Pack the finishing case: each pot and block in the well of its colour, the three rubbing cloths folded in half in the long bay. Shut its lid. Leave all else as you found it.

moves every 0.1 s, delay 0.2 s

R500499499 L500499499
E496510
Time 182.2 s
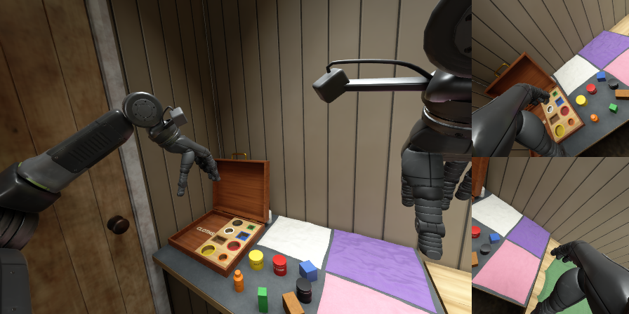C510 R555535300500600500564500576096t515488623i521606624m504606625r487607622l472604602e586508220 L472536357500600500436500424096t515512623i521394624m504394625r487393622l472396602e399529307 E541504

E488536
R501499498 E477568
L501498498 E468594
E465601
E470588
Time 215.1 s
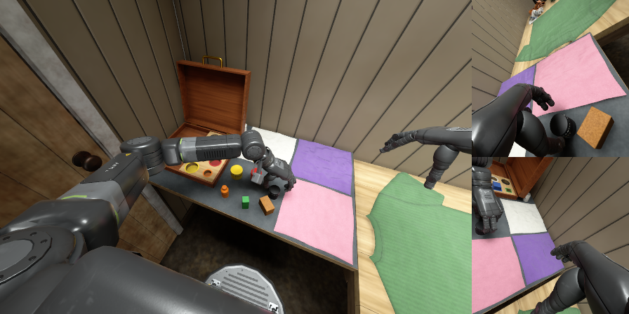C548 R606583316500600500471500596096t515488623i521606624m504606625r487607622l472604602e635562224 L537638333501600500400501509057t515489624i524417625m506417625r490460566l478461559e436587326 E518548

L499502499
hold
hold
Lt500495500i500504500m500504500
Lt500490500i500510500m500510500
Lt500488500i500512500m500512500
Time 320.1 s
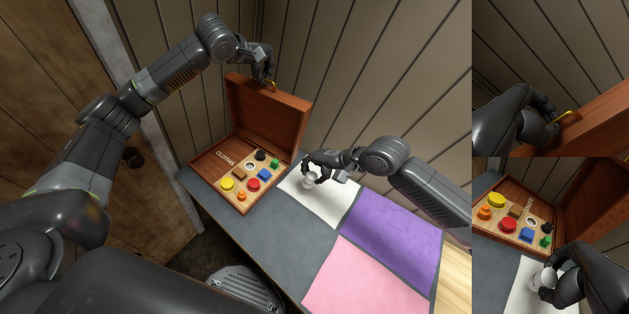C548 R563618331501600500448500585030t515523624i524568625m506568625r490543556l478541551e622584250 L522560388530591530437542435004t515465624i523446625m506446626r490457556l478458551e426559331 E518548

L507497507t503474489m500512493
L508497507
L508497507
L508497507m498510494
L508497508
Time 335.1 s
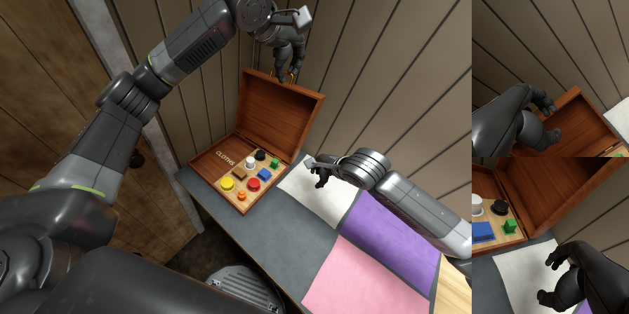C548 R571622332500600500520500598045t515517624i524577626m506577625r490540566l479539559e618591251 L535550369519597517427526437028t515475624i524432625m506432625r490459566l478461560e441550334 E518548

R536508493500512500500 L503507488498502502500
R536507493500512500500 L503507489498501502500
R535508493500512500500 L503508489498501502500
R533507494500512499500 L503506489498502502500
R531507494500511499500e507494488 L502506490
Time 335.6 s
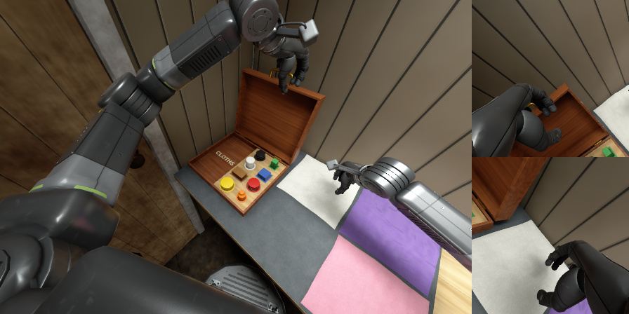C548 R591627328500600500541500591045t515517624i524577626m506577625r490540566l479539559e623590240 L537555363516598513424521438028t515475624i524432625m506432625r490459566l478461560e442550334 E518548

R523505495500508500500 L501505492499501501500
R515502496500505500500 L500503495499501501500
R507500498500503499500
L499499499
R498499499500500500500
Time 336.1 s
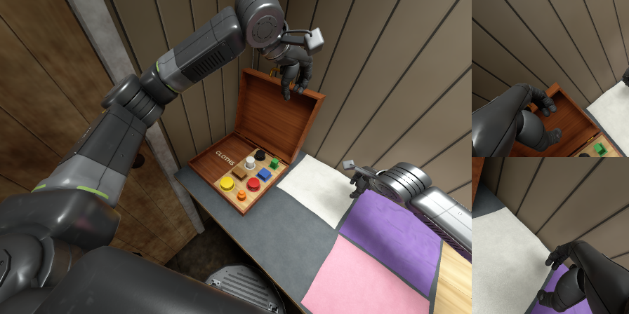C548 R603630326500600500554500584045t515517624i524577626m506577625r490540566l479539559e626587234 L538558359514598511422518439028t515475624i524432625m506432625r490459566l478461560e443551334 E518548

hold
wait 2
R498499500 L498499499
R497499500 L496499500
hold
hold
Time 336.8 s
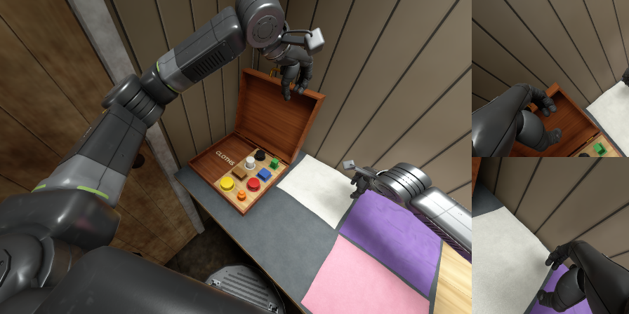C548 R604631326500600500555500584045t515517624i524577626m506577625r490540566l479539559e626587234 L538558359514598511422517440028t515475624i524432625m506432625r490459566l478461560e443551334 E518548

hold
Rt500501500i500499500m500499500 L501503497t500504500i500496500m500496500
R499500500 L504508494500501501500t500507500i500493500m500493500
R499502500 L509514490499502502500
R499503499 L512519488498503502500
R499504499 L514523486498504502500
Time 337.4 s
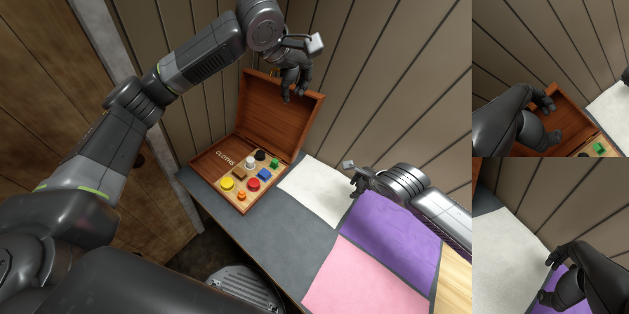C548 R604631326500600500555500584043t515518624i524576626m506576625r490540566l479539559e626587234 L539560358513599511422517440035t515478624i524428625m506428625r490459566l478461560e443552334 E518548

R499504499 L514524485499503502500
R499503499 L513523485499503502500
R499503499 L513523485498504502500
R499503500 L513523485498503502500
R499503500 L514524486499503502500
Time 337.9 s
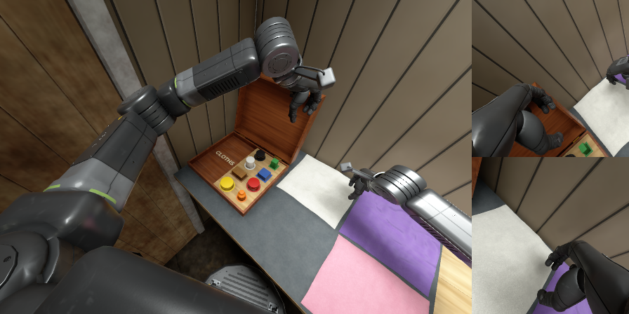C548 R603633326500600500555500584043t515518624i524576626m506576625r490540566l479539559e626588234 L546572351510599507418512444041t515482624i524425625m506425625r490459566l478461560e449557334 E518548

R499503500 L514525487499503502500e513509498
R499503499 L514525489499503502500e512508498
R499503499 L513527493499503502500
R499504499 L512527497499502502500
R499503500 L511528502499502501500
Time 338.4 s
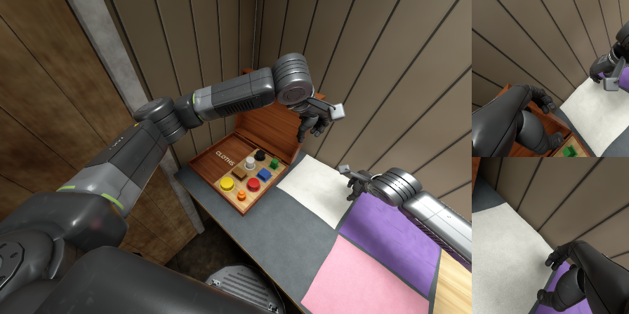C548 R603636326500600500555500584043t515518624i524576626m506576625r490540566l479539559e625589234 L553584345506600504415507448041t515482624i524425625m506425625r490459566l478461560e455563333 E518548

R498503500 L510528505
R498503499 L509528506499501501500
R499504499 L510527507
R500504499 L510527507500501501500
R499503500 L510528507
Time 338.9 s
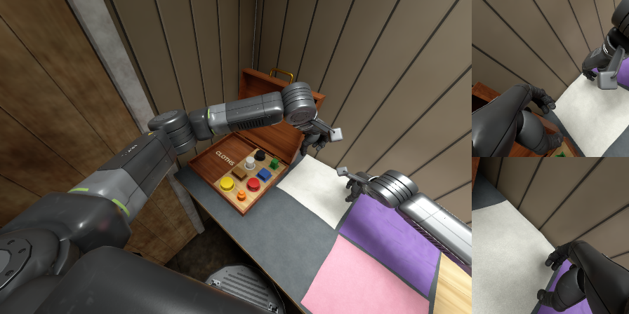C548 R603638326500600500555500584043t515518624i524576626m506576625r490540566l479539559e625590234 L561601346503600502413503452041t515482624i524425625m506425625r490459566l478461560e461570331 E518548

R498503500 L509528507500501500500
R498503499 L509528508500502500500
R499503499 L509527508500501501500e513507495
R499503499 L510528507500501501500
R499503499 L509528507
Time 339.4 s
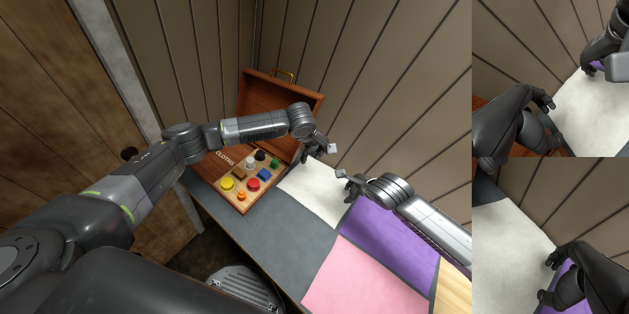C548 R603641326500600500555500584043t515518624i524576626m506576625r490540566l479539559e624591233 L566615350501600501412502453041t515482624i524425625m506425625r490459566l478461560e466577328 E518548

R499503500 L507529506
R499504500 L505529506500500500500
R498504500 L504530506
R498503499 L503527505
R499502499 L501524504
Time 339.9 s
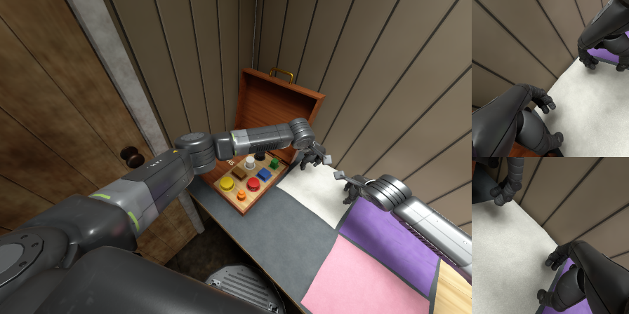C548 R603643326500600500555500584043t515518624i524576626m506576625r490540566l479539559e624592233 L571631354500600500411500455041t515482624i524425625m506425625r490459566l478461560e473582324 E518548

R500501499 L501517503
R499500500 L500511502
hold
hold
hold
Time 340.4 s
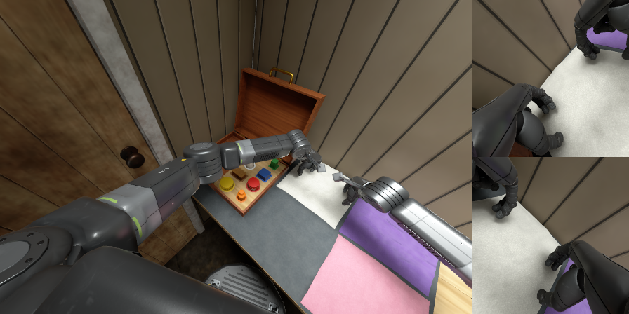C548 R603645326500600500555500584043t515518624i524576626m506576625r490540566l479539559e623593233 L573645356500600500411500455041t515482624i524425625m506425625r490459566l478461560e477587321 E518548

L499499499
R499499499
R499503499 L499503499
R499507499 L499507499
R499508499 L499508499
R499507499 L499507499
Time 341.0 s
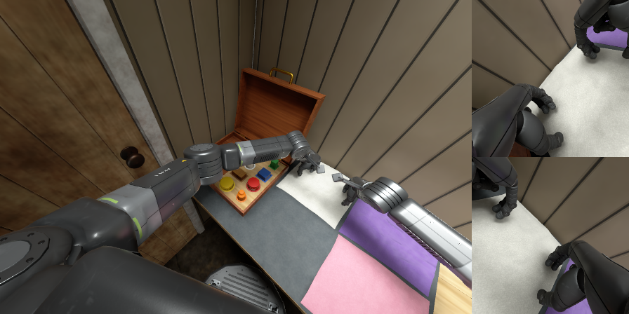C548 R603646326500600500555500584043t515518624i524576626m506576625r490540566l479539559e623593233 L573646356500600500411500455041t515482624i524425625m506425625r490459566l478461560e477587321 E518548

R499505499 L499504500
R499503500 L499502500
R499502500 L498502500
R499502500 L498502499
R499502499 L498502499
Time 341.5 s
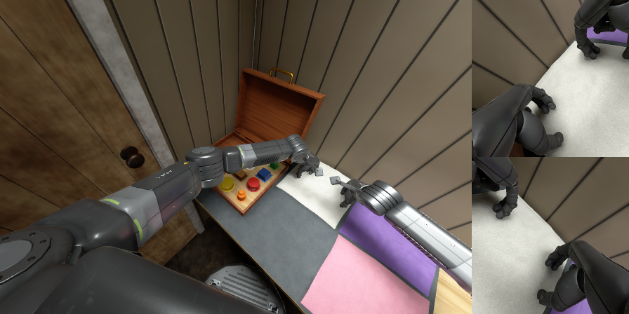C548 R603649326500600500555500584043t515518624i524576626m506576625r490540566l479539559e622594233 L573649356500600500411500455041t515482624i524425625m506425625r490459566l478461560e478589319 E518548

R499503499 L499502499
L499503500
R499502499
hold
hold
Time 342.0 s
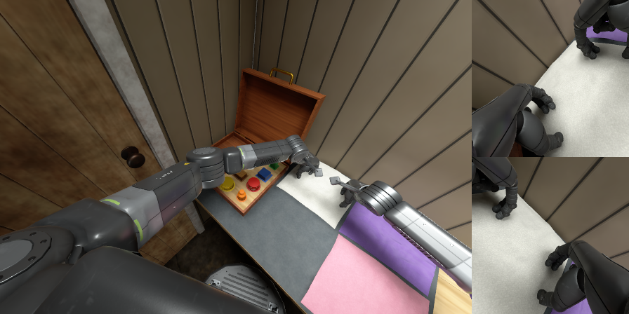C548 R604650327500600501555499584043t515518624i524576626m506576625r490540566l479539559e623595233 L573650357500600500411500455041t515482624i524425625m506425625r490459566l478461560e479589319 E518548

Rt500502500i500498500m500499500 Lt500497500
Rt500507499i500496499m500497499r500500498l500500499 Lt500493500i500502500m500502500r500500499l500500499
Rt501513498i500493499m500494499r500500497l500500497 L498502499t501488498i499505499m500504499r500500497l501500497
Rt501514498i499493499m500494499l501500497 Lt501488498m500505499
R500502500t501519496i499492498m500493498r500500497 Lt501485497i499508499m500506499r500500497l501499497
Rt501515497i499493499m500494499r500500497l501501498 L499502500t501492498r500500497l501499497
R499502499t500505500i500495500m500497500r500500497l500500498 L498503500t499510502i501501501m500498501r500500502l500500502
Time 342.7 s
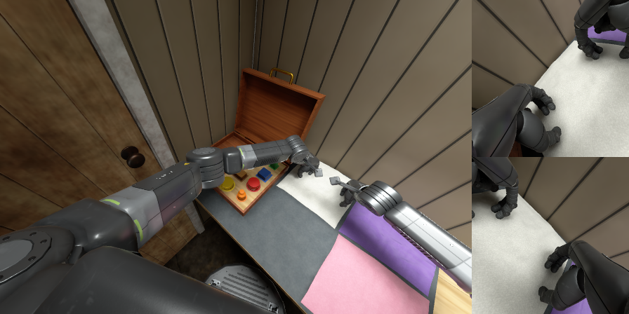C548 R603650326500600500555500584029t515526623i523570625m506570624r490540563l479539557e623595233 L573650357500600500411500455028t516471623i523427625m506429624r490460563l479461557e479589319 E518548

R498502498499500500500t499486503i501505501m500506502r500500502l500500502 Lt499513503r500500502l500500502
R498498499500500500500i501507501 L499498499500500500500
Ri501507501r500500503 L499499499t500506501i500499501r500500502l500500502
Rt500492501i500504501m500503501r500500502l500500502 Lt500505500
Rt500494501i499500500r500500502 Lt500502500i500499500
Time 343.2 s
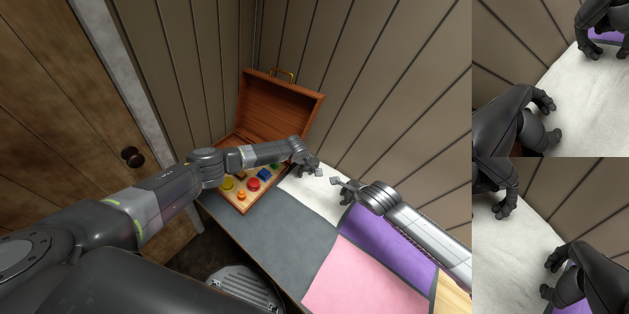C548 R603650327500600501555499584028t515527623i524570625m506570624r490540563l479540557e622595233 L574650357501600501411501455031t515475624i524428625m506428625r490460564l479461558e479589319 E518548

R499500499i500499500
R499500499t500495501i500499500l500499501
hold
R499501499 L499501499
R499502499 Lt500499500
Rt500495501 L499502499i500498500
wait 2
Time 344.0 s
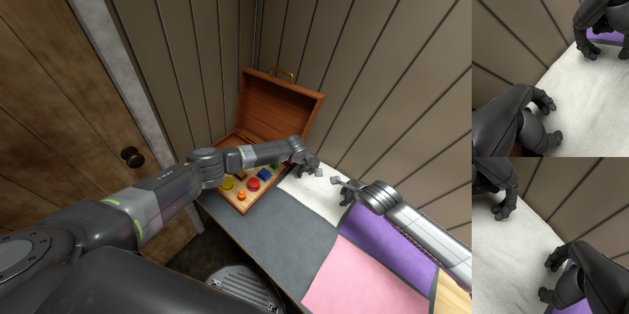C548 R604650327500600501555499584036t515522624i524572626m506572625r490540566l479539560e622595233 L574650357501600501411501455035t515479624i524428625m506428625r490460566l479461559e479589319 E518548

Rt500501500i500496500m500496500 Lt500497500i500503500m500503500
R498503498t500504500i500494500m500495500 Lt500495500i500504500m500504500
Rt500505500m500495500 Li500505500m500504500
Rt500505500i500494500m500495500 Li500505500m500504500
Rt500505500i500494500m500495500 Lt500494500i500505500m500504501
R500502500t500506500i500494500m500494500 Li500506500m500504501
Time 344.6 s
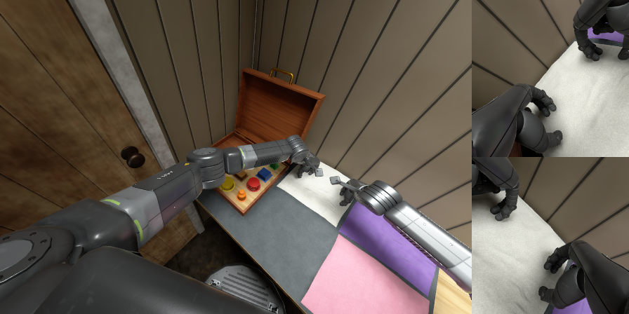C548 R603650327500600501555499584029t515524625i524567626m506568625r490540566l479539560e623595233 L574650357501600501411501455032t515478625i524430625m506432625r490460566l479461559e479589319 E518548

Rt500504500i500494500m500494500 L499503500t501494500i500507500m500505500
Rt501502499i500494499m500494499 Lt501492499i500507499m500506499
Ri500494500m500493499 L499503500t501496499i500507499m500506499
Ri500495500m500494499 Li500506500m500505500
Ri500495500m500495500 L500502500i500504500m500504500
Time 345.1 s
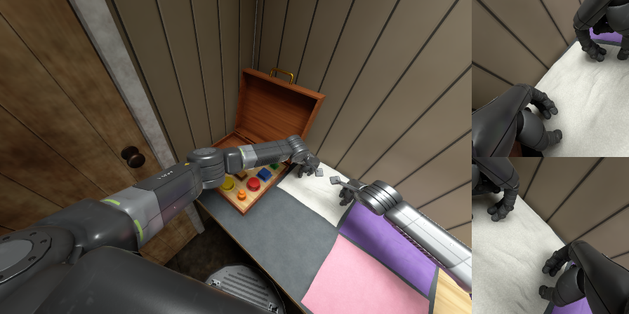C548 R604649327500600501555499584020t515525625i524558625m506562626r490540566l479539560e623595234 L574650357500600501411501455023t514476625i524438626m506438625r490460566l479461559e480589319 E518548

R500502500t500502500i500494500m500494500 Li500505500m500505500
Ri500494499m500494500 Lt500498500i500506500m500505500
Rt500503500m500499499 Lm500505500
Rt501516496i498494497m499493496r500500499l500501499 Li499501499m500505500
Rt503528491i496490495m498487493r500500497l501500497 L498503498m500505500
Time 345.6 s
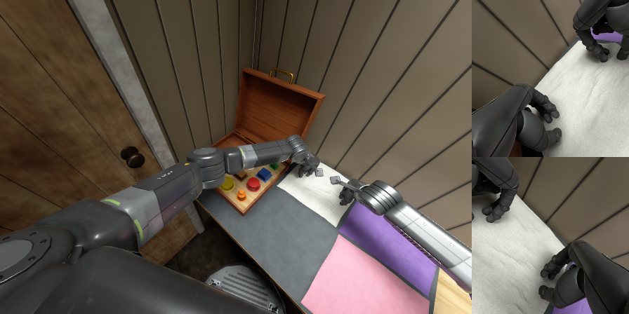C548 R604649327500600501555499584012t515525625i524550625m507555626r490540566l479539560e622595233 L574650357501600501411501455013t515474624i524445626m506446625r490460566l479461559e479589319 E518548

Rt504534487i495487494m498485492l501501497 Lt500496500i499504499m500500499
R500502499r500500497 Lt502484496i498510497m500504496r500500499l500500499
Ri495485493m499490495r500500497l501500498 Lt504473491i497515495m499510494r500500497l501500497
R500502499t503528488m497488495l500500498 Lt504469487i495518492m498513493
Rt503529488r500500497l500500498 Li496514494r500500497l501499497
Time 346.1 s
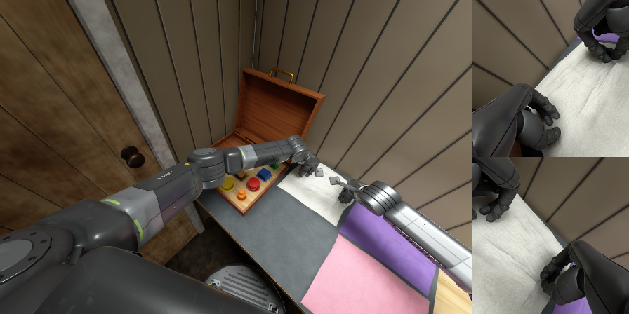C548 R603650327500600501555499584000t515535623i524547624m507547622r491540563l479540557e622595233 L574650357501600501411501455004t515469624i524448626m506451624r490460566l479461559e479589319 E518548

Rt504529487l500500498 L498502499m498510495r500500497l501500498
R499499499500500500500t504530487i494485493m498488494r499500497l500501498 L499499499t502478490i495513494m498510495r500500497l500500498
Rr499501498l500501498 Lt503477489i495514493m498511494r500500497l500500498
Rm498487493l500501498 L499499501t503476489i495515493r500499497l500500498
Rt504530486r500501499 Lr500499497l500499498
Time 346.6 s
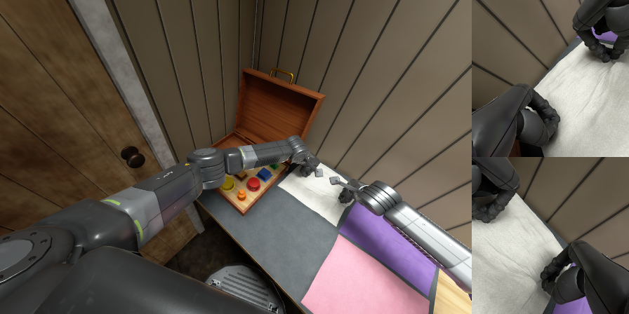C548 R603650327500600501555499584000t515536623i524546624m506546623r490540559l479540553e622595233 L574650357501600500411501455000t516459622i523453624m506457622r490460561l479461555e480589319 E518548

Ri494488494r500501499l500501499 Lt503476489l500499498
Rm498487492r500501499 Lt503475488r500499498
R499499499t504528488i495489495m498488493 Lt503477490i494512494m499508495
R499498499t503520492i497496497m499495496r500500502l500499501 L499498499t501485494i497506497m500501498r500500502l500500502
R499497499t501508499i500505501m500504500r500499504l501498505 L499496499t500497500i498497500m501492502r500501504l501501505e500495503
R499494500t501495501i501515501m500515501r500499507l501498507 L499492500t499510502i499487501m501482503r500501508l500501504e499491505
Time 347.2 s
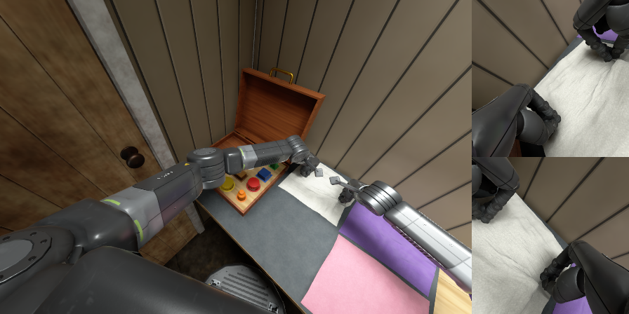C548 R603650327500600501555499584000t514537623i523545624m506546624r490541556l478542551e622595233 L574650357501600500411501455000t516458622i525455624m505459622r490458556l479459552e479589319 E518548

R499490500t500498501i501510501m501510502 L499489500t498504502i499494500m500489503e499490505
R499488500t499491501i500512500m501513501r500500504l500500504 L499489499t498510502i501492500m500488502l500500502e499491505
R499490500t499493500m500508500l500500502 L499491499t499508501i500491501m500491501r500500502e499492504
R499494499t500494500m500505500r500500502 Lt500507500i500492500l500500502
L499497499m500496500l500500502
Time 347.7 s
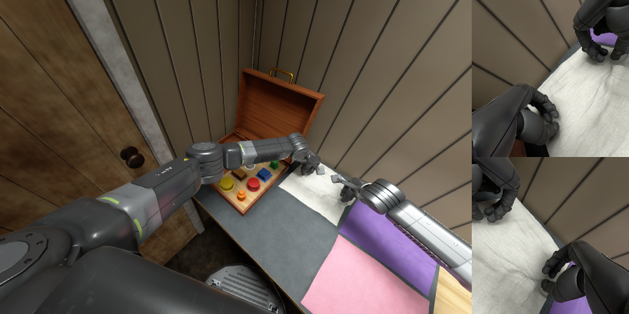C548 R603647327500600501555499584010t515535624i524560625m506559625r490540564l479539558e623594233 L574647357501600501411501455005t515464624i524444625m506443625r490460565l478460556e478585321 E518548

hold
hold
Li499499500
Lt500507501i499491502m499505497
Lt500520503i498477503m499517482
Lt500532501i494467500m499519466
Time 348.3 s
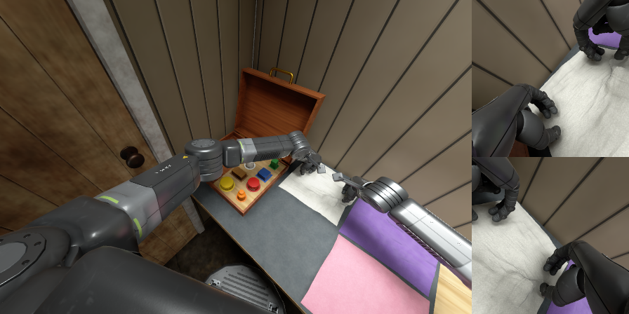C548 R603645327500600501555499584020t515529624i524564625m506565625r490540566l479539560e623593233 L574645356501600500411501455019t515470624i524436625m506436625r491460566l478460559e478584322 E518548

Lt500532498i494471497m500513457
Lt500523496i496482496m501505473
Li496492497m501501488
Lm500500495
Lm500499496
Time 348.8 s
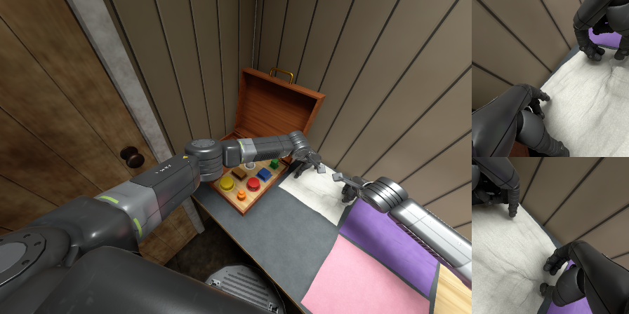C548 R603645327500600501555499584020t515529624i524564625m506565625r490540566l479539560e623593233 L574645357501600500411501455065t515508624i518397625m506457580r491460566l478460559e478584322 E518548

Ri500501500
Rt500494501i500509502m499495496 Li500497499
Rt499480503i497523503m499483482
Rt500469501i496530501m499480466
Rt500467497i492530496m499486458
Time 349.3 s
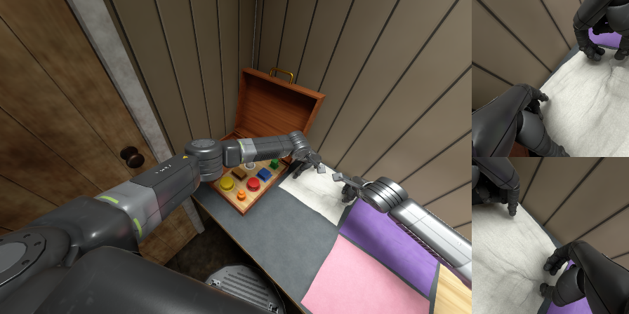C548 R603645327500600501555499584022t515528624i524567626m506563624r490540566l479539560e623593233 L574645356501600500411501455070t515512623i515397625m506456575r491460566l478460559e478584322 E518548

Rt500477496m501495472
Rt500488497m501500486
Ri499503499m501501495
hold
hold
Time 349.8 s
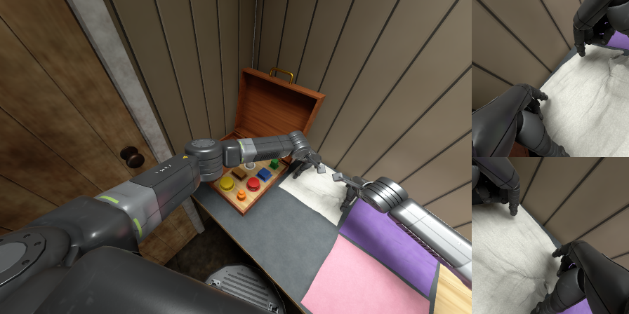C548 R603645327500600501555499584070t515489623i515604624m506543577r490540566l479539560e623593233 L574645356501600500411501455071t515512623i515395624m506456575r491460566l478460559e478584322 E518548

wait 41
Li502499500m500500509r499501504l501501501
Li504499500m499492529r499500523l501503513
Li505499500m498464546r497477549l500493536
Li504500500m498442538r496449550l495462546
Lm499449519r498438529l492440530
Lm500473503r500456506l494449508
